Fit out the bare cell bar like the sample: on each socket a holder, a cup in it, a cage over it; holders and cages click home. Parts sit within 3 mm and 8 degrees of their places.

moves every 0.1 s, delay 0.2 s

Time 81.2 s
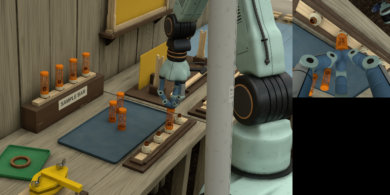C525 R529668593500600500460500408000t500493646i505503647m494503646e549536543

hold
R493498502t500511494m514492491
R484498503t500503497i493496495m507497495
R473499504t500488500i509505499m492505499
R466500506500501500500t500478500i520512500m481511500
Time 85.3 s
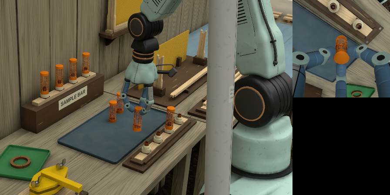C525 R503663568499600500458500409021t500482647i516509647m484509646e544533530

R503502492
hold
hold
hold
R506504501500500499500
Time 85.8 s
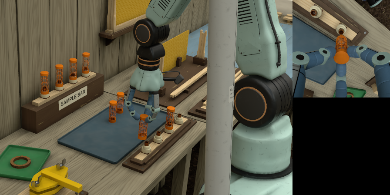C525 R506664560500600500458500409021t500482647i516509647m484509646e547531527

R512509502501500498500
R509511502
R503511501
R500511500
R500510500
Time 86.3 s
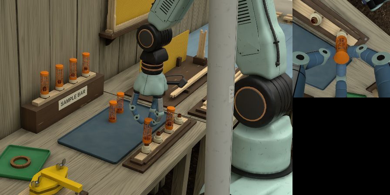C525 R510668560501600500458501409021t500482647i516509647m484509646e546532528

R500508500m507495497
R500506500
hold
hold
hold
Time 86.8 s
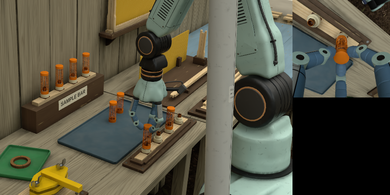C525 R510672560501600500458501409021t500482647i516509647m484509647e542534531

Rt500503498i496497498m504498498
Rt500501500i500499500m501500500
Rt500498500i502501500m498501500
Rt500496500i504502500m496502500
Rt500495500i504503500m495503500
Rt500496500
Ri502501500m498502500
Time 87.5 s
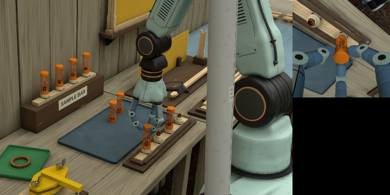C525 R510672560501600501458501409026t500479647i518510647m482510647e542534531

Rm500501500
R500497500
R500491500
R500487500
R501488500499500501500
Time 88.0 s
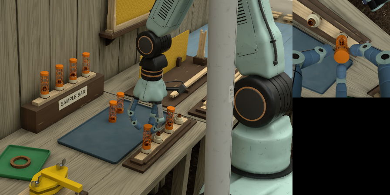C525 R510671560501600501458501409034t500475647i521512647m479513647e543533531

R501492500
R501496500500500501500
hold
hold
R499501500t500505500i495497500m505497500
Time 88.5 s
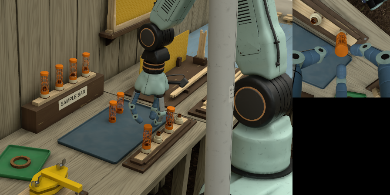C525 R510667560500600500458500409034t500475647i521512647m479513647e547531528

R499502501
Rt500505500i495497500m505497500
R500501500t500505500i495497500m505497500
R500501500t500505500i495497500m505497500
R500501500t500505500i495497500m505497500
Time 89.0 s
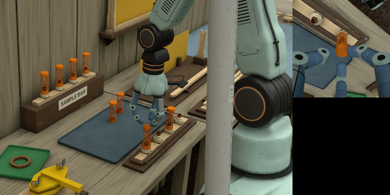C525 R510667561500600500458500409023t500481647i517509647m483510647e546531528

R500501500t500505500i494497500m505497500
Rt500505500i494497500m505497500
R500501500t500505500i494497500m505497500
Rt500505500i494497499m506497499
R500501500t500505500i495497499m505497499
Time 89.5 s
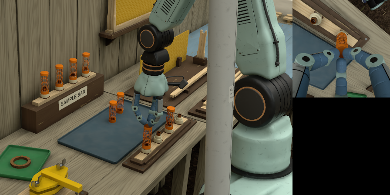C525 R510668561500600500458500409006t500489647i509505647m491506647e546532529

Rt500502499i497498498m503498498
R500503500t500505497i493496496m506496496
R500505500m507496496
R500506500t500505498
R500508500
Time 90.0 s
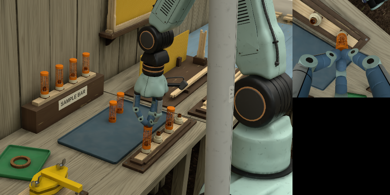C525 R510669560500600500458500409000t500492647i506503647m493504647e545532529

R500511500t500506497i491495496m509496496
R500513500t500510495i487492492m513493492
R500513500t500512493i484491490m516491490
R501511500t500512494
R500501500
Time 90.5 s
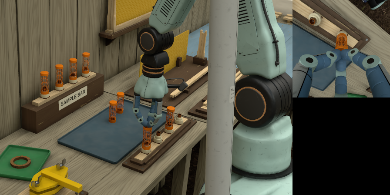C525 R510669560499600500458500409000t500493646i505503646m494503646e544532530

R500491500
R500490501
R501494500
hold
hold
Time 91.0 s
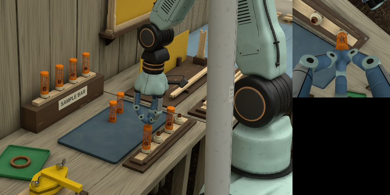C525 R510667560500600500458500409000t500493647i505503647m494503647e546531528

R495499508t500511494m515492491
R490498518t500503497i493496495m507496495
R484499529t500488500i508505499m492505499
R480499537t500478500i520511500m481511500
R477500542t500480501i519512501m481512501
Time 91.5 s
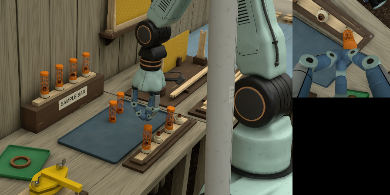C525 R507666566500600500458500409000t500492646i506503647m494503646e545532530

R475500546
R474500547
R474501547
R474502546
R475504546501501500500
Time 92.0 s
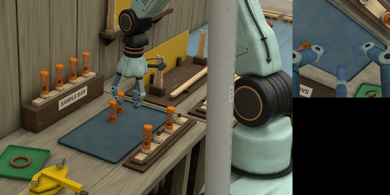C525 R495666590500600499459500409043t500470647i525515647m474515647e537540542

R477508542
R480512537
R487516524
R493517511
R498511503
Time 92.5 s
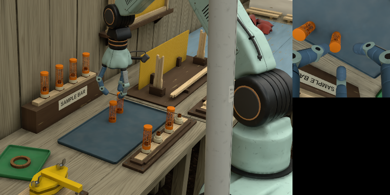C525 R484670613501600500458500409044t500470647i525515647m474515647e528554556

hold
hold
hold
R500506500t500506500i495497500m505497500
R499513501
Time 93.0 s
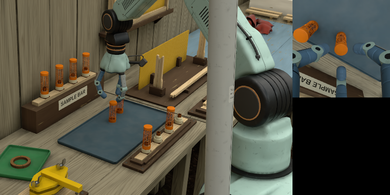C525 R483674614500600500458500409044t500470647i525515647m474515647e526558559

R499515501t500506500i495497500m505497500
R500512500t500506500i495497500m505497500
R501507500t500506500i495497500m505497500
R500504500t500506500i495497500m505497500
Rt500506499i495496499m505497499
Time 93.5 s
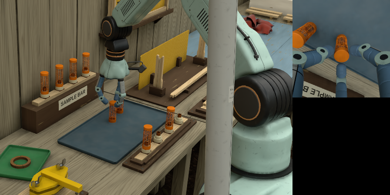C525 R483680614500600500458500409028t500479647i519511647m480511647e524561561

Rt500502499i497498499m502499499
Rt500505498i493496497m506496497
R500499500t500507496i490494494m509494495
R501491499i490494495
R502481498t500507497m509495496
R507472493i492495496m509496496
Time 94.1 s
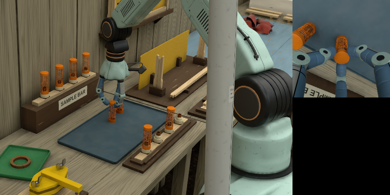C525 R483680614500600500458500409021t500482647i516510647m483509647e524561561

R514467485
R522471476
R529480468
R533489465499500500500
R534494463
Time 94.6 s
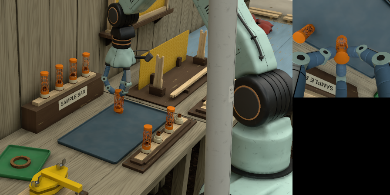C525 R488666608500600501458501409021t500483647i516509647m483510646e531550553

R534498463
R534500464
R533500465
R528500469
R521502477
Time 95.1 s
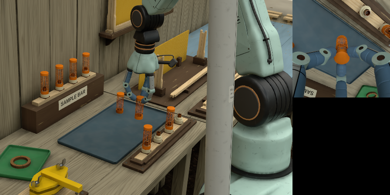C525 R506663588499600500458500409021t500483647i516509647m483510646e542537539

R514503485499501499500
R507502493
hold
hold
hold
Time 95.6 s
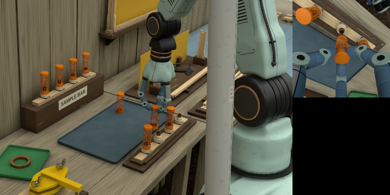C525 R516664576500600500457500410021t500483647i516509647m484510646e548532533

R507504501
R513508502501500500500
R509511502
R503511501
R500511501
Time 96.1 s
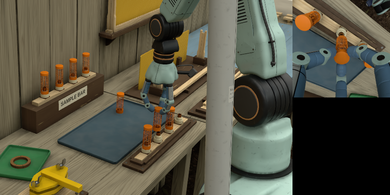C525 R518666577500600500457500410021t500483647i516509647m484510646e548533533

R500510500
R500508500
R500506500
hold
hold
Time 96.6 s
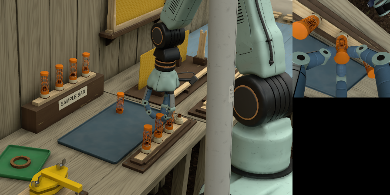C525 R519671577500600500457500410021t500483647i516509647m484510646e546535537

hold
Rt500503498i495498498m504498498
Rt500501500i499500500m501500500
Rt500498500i502501500m498501500
Rt500496500i504502500m497502500
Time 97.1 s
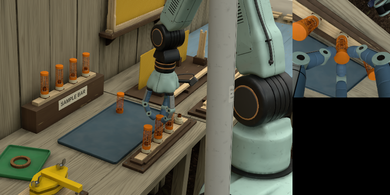C525 R519672577500600500457500410022t500482646i516510647m483510647e545535538

Rt500494500i505502500m495503500
Rt500495500m497502500
Ri502501500
hold
R500497500
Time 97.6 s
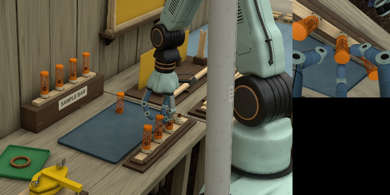C525 R519672577500600501457500410034t500476647i522512647m479513647e545535538

R500491500
R500488500
R501489499
R500492499499500500500
hold
hold
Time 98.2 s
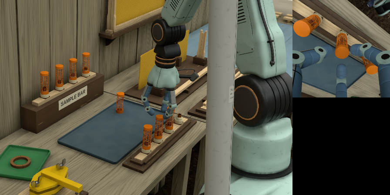C525 R519668577500600501457501410034t500475647i522512647m479513647e547533535

hold
R500501500t500505500i495497500m505497500
R500502501
Rt500505500i495497500
Rt500505500i495497500m505497500
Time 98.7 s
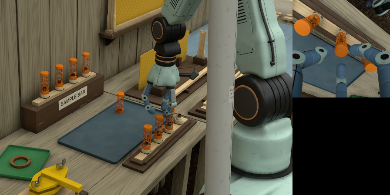C525 R519667577500600500457500410029t500478647i520511647m481511647e548533534

R500501500t500505500i495497500m505497500
Rt500505500i495497500m505497500
R500501500t500505500i494497500m505497500
Rt500505500i494497500m505497500
R500501500t500505500i494497500m505497500
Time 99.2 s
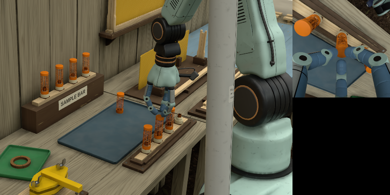C525 R519667577500600500457500410013t500486647i513507647m488507647e547533535

Rt500505500i494497499m505497499
R500501500t500505500i495497499m505497499
Rt500502500i497498499m502499499
R500503500t500504498i493496497m506496497
R500505500t500505497i493496496
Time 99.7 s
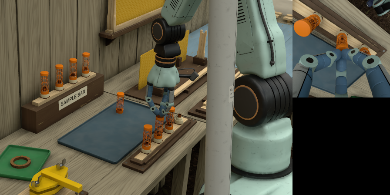C525 R519668577500600500457500410000t500492647i507504648m493504647e547534535

R500506500i493496496m507496497
R500508500
R500511500t500506497i492495496m508496496
R500513500t500510495i487493492m513493492
R500513500t500512493i484491490m516492490
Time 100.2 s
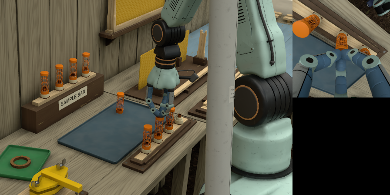C525 R519669577500600500457500410000t500492647i506503647m493503647e547534536

R500511500t500512494
R500501500
R500491500
R500490500
R500494500
hold
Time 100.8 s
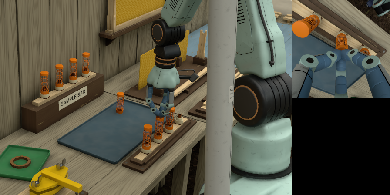C525 R519668577500600500457500410000t500493647i505503647m494503646e547534535

hold
R496499507t500511494i485491490m515492491
R491498515t500503497i493496494m507497495
R485499524t500488500i509505499m492505499
R480500532t500478500i520512500m481511500
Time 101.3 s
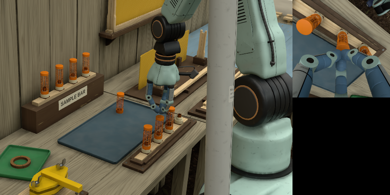C525 R519666578500600500457500410000t500493647i505503647m494503647e548533535

R477500537t500480501m481511501
R476500540i514508501
R476500541
R476500541
R476501540m499501500
